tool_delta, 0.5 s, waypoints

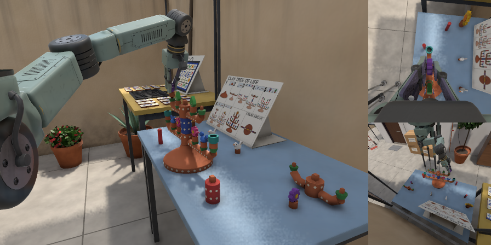R -56 128 932, -18 90 40, 91 -1 42, 14. Base. Camera 408, -1 29 96, 100 5 0

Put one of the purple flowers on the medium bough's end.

R497500506500500500492
